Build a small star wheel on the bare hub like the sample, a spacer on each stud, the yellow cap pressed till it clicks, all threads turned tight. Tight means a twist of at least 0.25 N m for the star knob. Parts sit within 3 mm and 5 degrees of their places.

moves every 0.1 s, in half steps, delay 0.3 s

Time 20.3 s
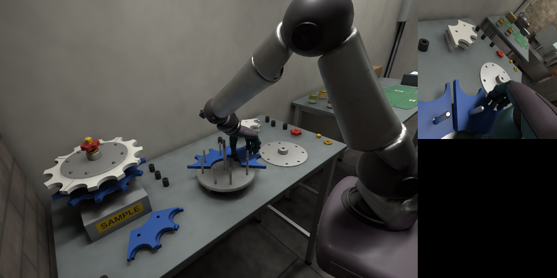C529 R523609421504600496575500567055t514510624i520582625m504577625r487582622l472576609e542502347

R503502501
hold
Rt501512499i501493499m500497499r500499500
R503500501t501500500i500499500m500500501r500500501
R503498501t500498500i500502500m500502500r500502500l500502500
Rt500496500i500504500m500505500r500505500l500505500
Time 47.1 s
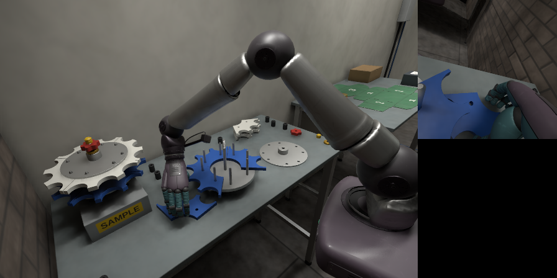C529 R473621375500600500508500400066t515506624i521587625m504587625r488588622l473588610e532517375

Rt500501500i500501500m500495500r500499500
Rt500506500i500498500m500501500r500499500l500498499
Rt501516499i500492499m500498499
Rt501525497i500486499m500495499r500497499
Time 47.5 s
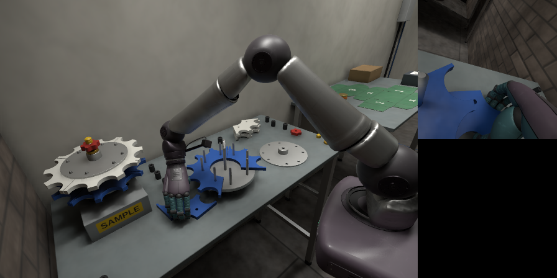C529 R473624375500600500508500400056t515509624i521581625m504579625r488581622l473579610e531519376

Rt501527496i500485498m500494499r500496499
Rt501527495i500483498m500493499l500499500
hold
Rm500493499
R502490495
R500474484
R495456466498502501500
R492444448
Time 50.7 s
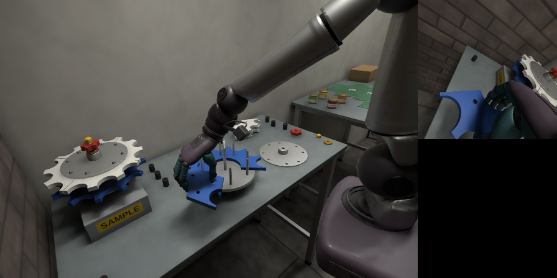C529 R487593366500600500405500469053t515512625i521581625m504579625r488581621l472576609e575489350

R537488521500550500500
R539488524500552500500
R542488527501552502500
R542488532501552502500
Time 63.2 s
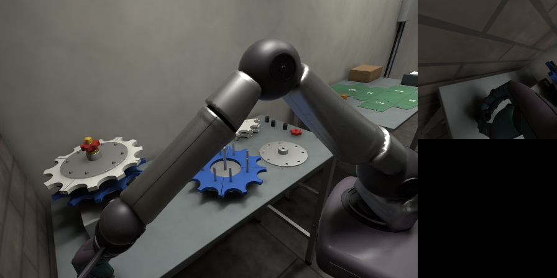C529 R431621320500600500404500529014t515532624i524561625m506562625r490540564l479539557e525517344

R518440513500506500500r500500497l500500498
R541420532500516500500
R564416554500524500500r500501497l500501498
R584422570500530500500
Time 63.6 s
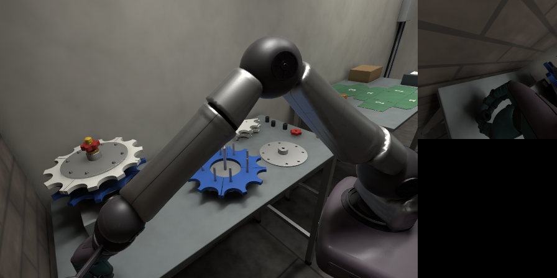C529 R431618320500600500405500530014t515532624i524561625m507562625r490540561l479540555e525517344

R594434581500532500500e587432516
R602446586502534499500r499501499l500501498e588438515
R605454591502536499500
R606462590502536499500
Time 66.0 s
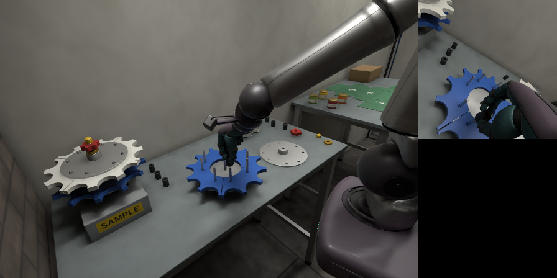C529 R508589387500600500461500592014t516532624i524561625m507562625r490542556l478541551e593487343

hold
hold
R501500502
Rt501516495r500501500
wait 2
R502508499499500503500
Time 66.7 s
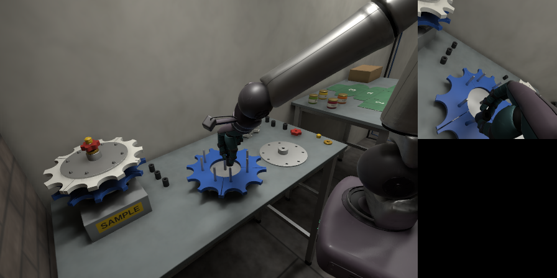C529 R508589387501600500461500592014t516532624i524561625m507562625r490542556l478541551e592487343

R502516499
R504526498
R504534500
R503548501
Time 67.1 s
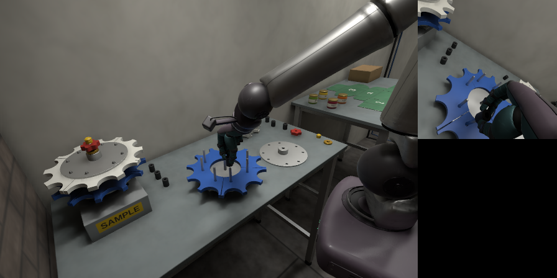C529 R508590387500600500461500592014t515532624i524560625m507562625r490543556l478541551e592487343

R501562502
R503568501
R502562499
R502542499
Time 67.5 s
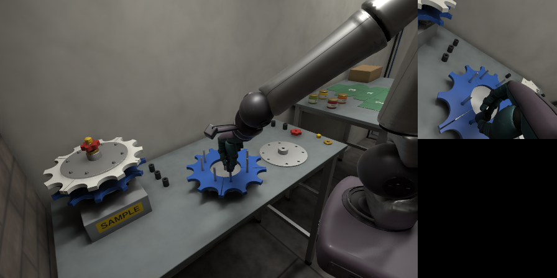C529 R509596387500600500461500592014t515532624i524560625m507562625r490543556l478541551e589487345

hold
hold
hold
hold
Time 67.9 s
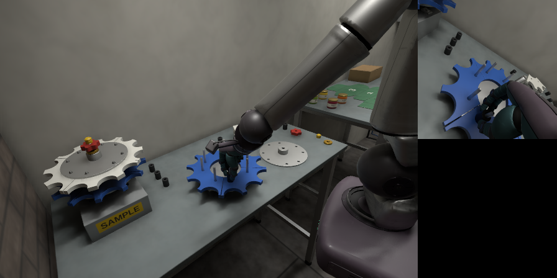C529 R509605387500600500461500592014t515532624i524560625m507561625r490543556l478541551e581488348

R501498502t501512496i499495498m499494497
R501496502t500504499i500498499m500498499
Rt500499500i500501500m500501500
R501492502t500497500i500503500m501503500
R503474501t500495500i500505500m500505500
R503448501t500493500i500508500m500508500r500499502l500500503
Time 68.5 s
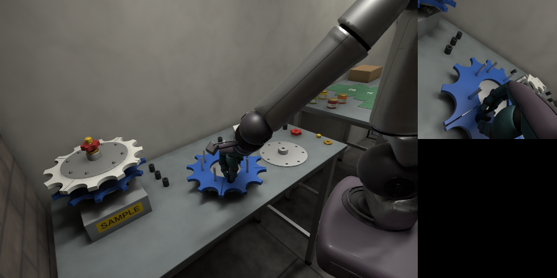C529 R508605387500600500461500592015t515531624i524561625m506562625r490543556l478541551e580488348

R504412503500504500500t500495500m500506500r500498506l500499503
R507386505500506500500m500503500r500499504l501498506
R513370516500514500500l500499504
R526376531500520500500r500500502l500500503
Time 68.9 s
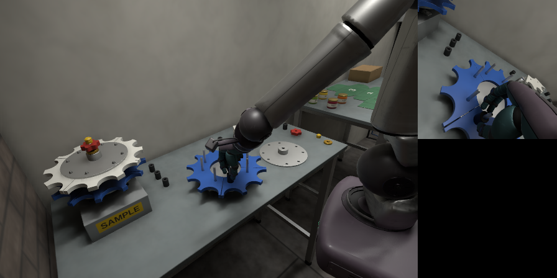C529 R508602387500600500461500592025t515526624i524566625m507567625r490543557l478541551e583488347

R544416560499528498500l500500502
R563466586499534498500r500500502
R577508606499538498500r500500502
R580528616500540500500r500500502l501500501
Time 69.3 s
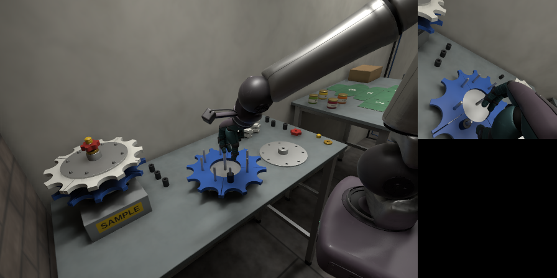C529 R510583390499600500467499594031t515524624i524570625m507570625r490541561l478540557e596488342

R582536617500540500500r500500502
R583538619500542500500l500500501
R582538617502540499500r500499501
R582538617502540499500r500499501
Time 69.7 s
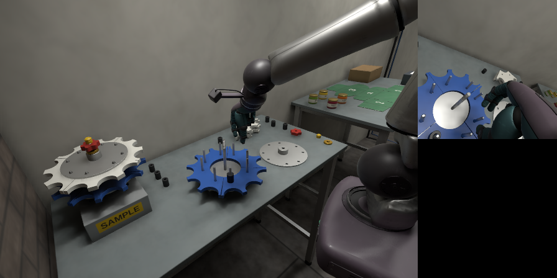C529 R520580404500600500486500599032t515523624i524570625m507570625r490541564l478540558e597488341

R582538617503540501500
R584538616503540501500
R584538616500542500500
R582538617500542500500
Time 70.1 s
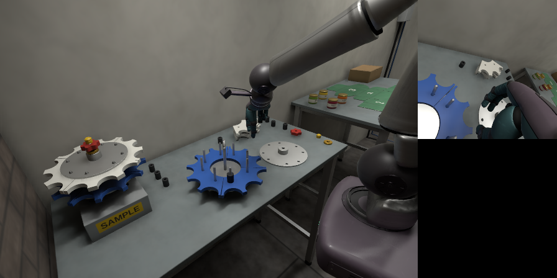C529 R533586423500600499508501600032t515523624i524570625m507570625r490540566l478540559e589487345

R582538617500542500500
R582538617502540499500
R584536616502540499500
R584536616502540499500
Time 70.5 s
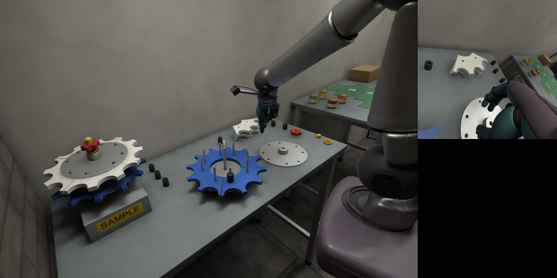C529 R546593442500600499530501595032t515523624i524570625m507570625r490540566l478540559e579489355

R584536616502540499500
R584538616502540499500
R583538614502540499500e479558607
R581538615501540502500
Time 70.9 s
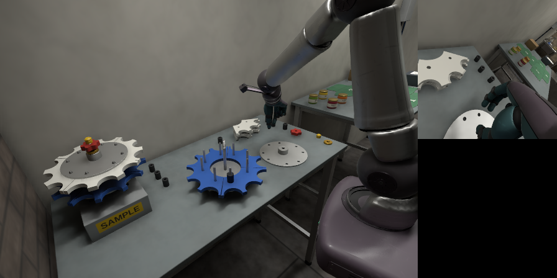C529 R558599461500600499551501586032t515523624i524570625m507570625r490540566l478540559e570494369

R581536615501538502500
R579534612500534500500
R571528596502528499500
R557520576502520499500
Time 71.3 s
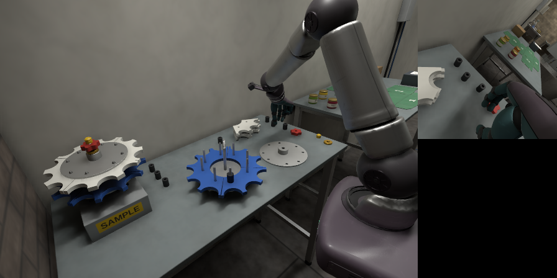C529 R571605480500600500569500573032t515523624i524570625m507570625r490540566l478540559e565502386

R537512546
R520504523
hold
hold
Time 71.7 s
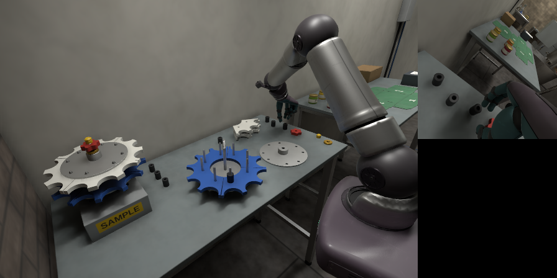C529 R583610496500600499580500560032t515523624i524570625m507570625r490540566l478540559e566513401

hold
hold
hold
R500498496
hold
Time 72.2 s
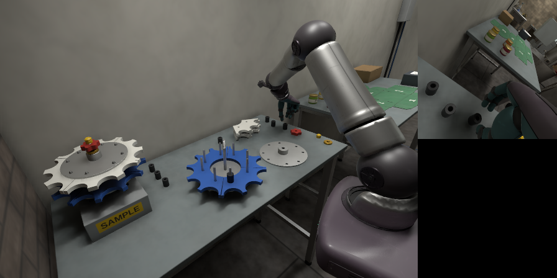C529 R585611499500600500581500558032t515523624i524570625m507570625r490540566l478540559e567515403

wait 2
R503516501
R504534503
R504550503
R503552501
R502540499
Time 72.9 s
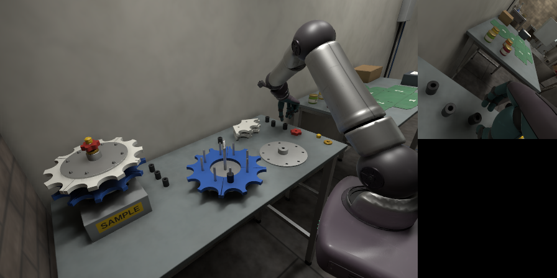C529 R585611499500600500581500559032t515523624i524570625m507570625r490540566l478540559e566515403

R501526497t500505500i500495500m500494500
Rt500502500i500498500m500499500
Rt501507499i499497500m500497499r500500499l501500499
Rt500504500i500496500m500495500r500500501l501500500
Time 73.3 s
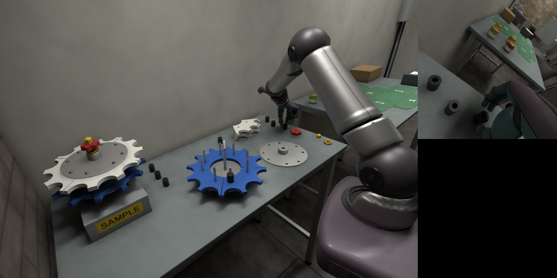C529 R585619500500600500581500558032t515523624i524570625m507570625r490540566l478540559e565519406

Rm500496500
Rt500502500i500496500m500496500r500500501
Rt500503500i500496500m500495500
Rt500501500i500496500m499500500
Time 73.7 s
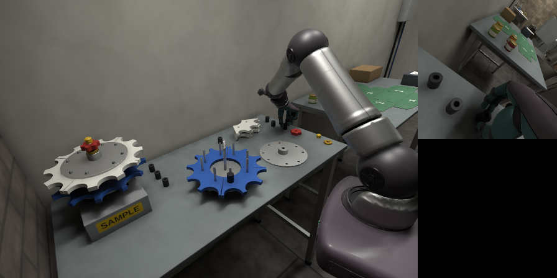C529 R585620500500600500581500558022t515529624i524566625m507566625r490540565l479540559e565520407

Rt500504499i500499499m500499499r500500499
R502498499t501509498i499498499m500497498r500500497l500500498
Rt501511497i499497499m500495498
R501486497i499496499r500500497l500500497
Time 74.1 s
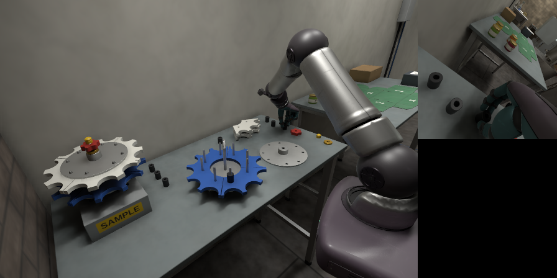C529 R585620500500600500581500558017t515530624i524561625m506562626r490540566l479540559e565520407

R499464494i499494498m499493498r500500497
R487438477r500500497l501501498
R471420452t500509497r500500497l501501498e503442443
R453418423t500510497i499495499m500495498r500500497l500501498
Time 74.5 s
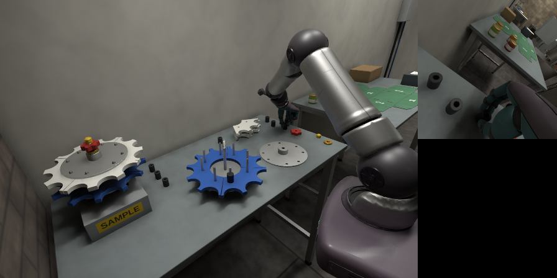C529 R586620500500600500581500558015t516532624i524561625m506563625r490540563l479540557e565520407

R439426401
R431440387t500511497m500495498r500501497l500500498
R427450380t500513496i499494498m500494497
R428458377t500514496i499493498m500493497l500501498
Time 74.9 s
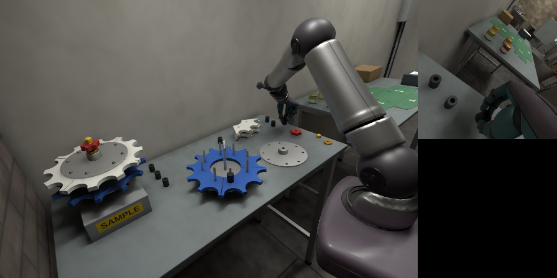C529 R582610494500600500581500558014t516532624i524561625m506562625r490540560l479541554e565512399

R428464377t501515495m500492497r499501499
R427468376
R425472377r499501499l500500499e517462418
R425474377
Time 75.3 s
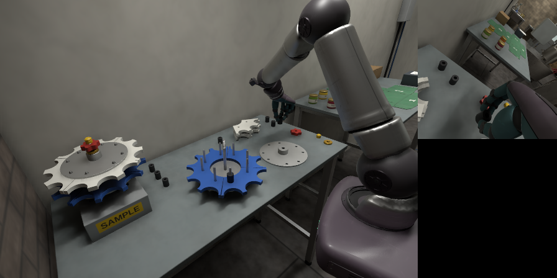C529 R571601476500600501581500559014t515532624i524560625m506562625r491541557l479541552e563502383

R425476377
R425476377
R425478375
R425478375
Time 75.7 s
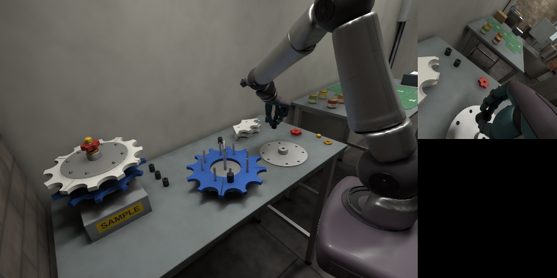C529 R559596456500600501581499558013t515533624i524560625m506562625r490542556l478542551e564495369

R425480375
R425480377
R425482375
R425484377
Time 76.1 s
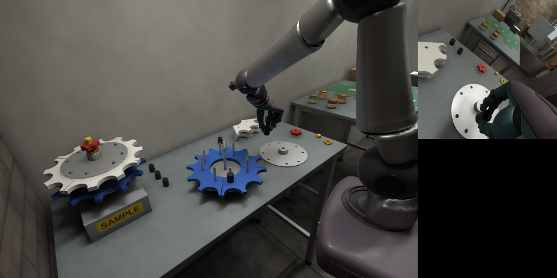C529 R546593437500600501581499559013t515533624i524560625m506562625r490542556l478542551e568491358

R427488376
R433492386
R443496404
R460500431
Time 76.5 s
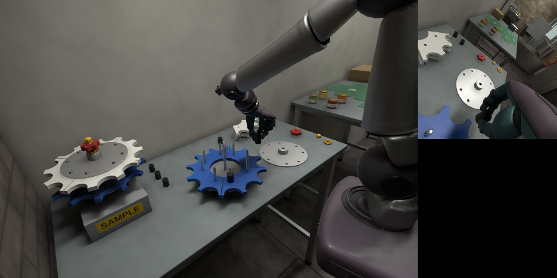C529 R534590417500600501581499558013t515533624i524560625m506562625r490542556l478542551e571490352

hold
R493500483t500509498i499495499m500494498r500501499
R500500496
Ri499495498
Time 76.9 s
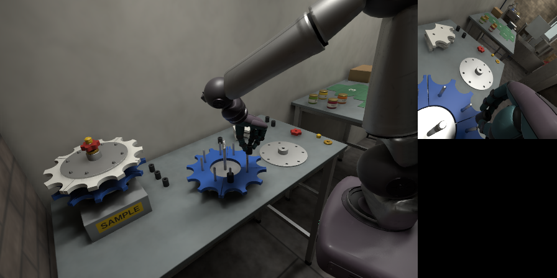C529 R524589400500600501581499558013t515533624i524560625m506562625r490542556l478542551e570490350

Rr500501500
hold
R503498501
R504498503
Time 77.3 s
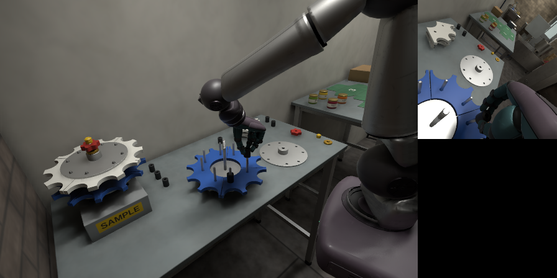C529 R523589398500600500581500558014t515532624i524560625m506562625r490543555l478542551e570490349

R505498504
hold
hold
hold
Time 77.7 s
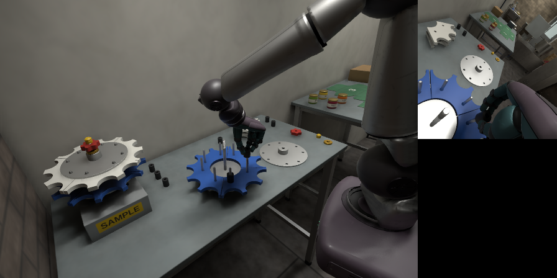C529 R523589398500600500581500559014t514531624i524560625m506561625r490543556l478542551e570490349

hold
R503506501
R503514501
R504524500498500501500
R502534499
R504550498
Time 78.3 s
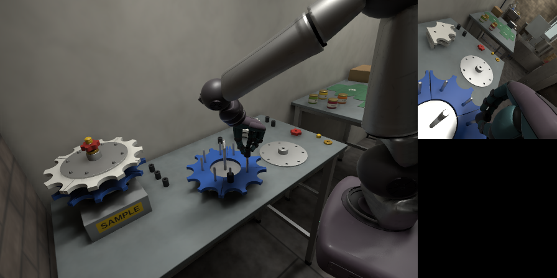C529 R523589399500600500581500559014t514531624i524560625m506561625r490543556l478542551e570490349

R502564499
R503568501
R503560501
R503540501
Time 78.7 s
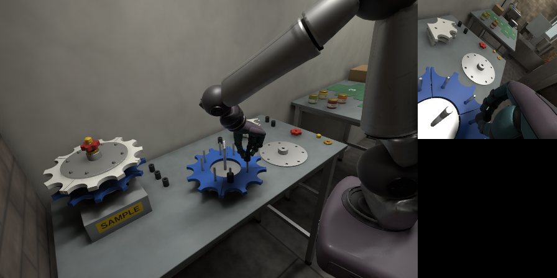C529 R523594399500600499581500558014t514531624i524560625m506561625r490543556l478542551e567491350

hold
hold
hold
Rt501511497i499497499
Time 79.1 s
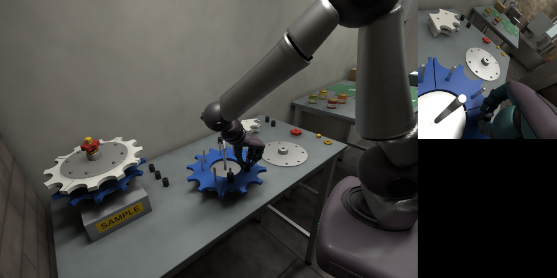C529 R523604399500600499581500558014t514531624i524560625m506561625r490543556l478542551e561493352

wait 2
R504498500t501508498m500496498
R503496501t500503499i500499499m500499499
Rt500499500i500501500m500501500
R503492501t500497500i500503500m500503500
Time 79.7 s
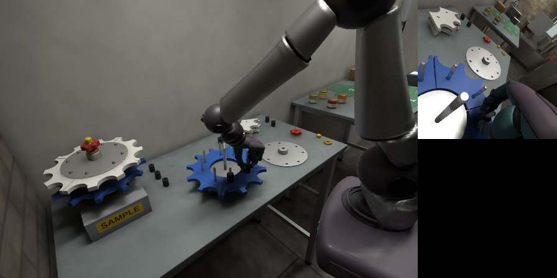C529 R523605399500600499581500558014t515532624i523560625m506561625r490543556l478542551e560493352

R503474501t500495500i500505500m500505500
R503446501t500493500i500508500m500508500r500498504l500499504
R505410504501496502500t500495500m500505500l500499503
R509386513501490502500r500498507l501498506
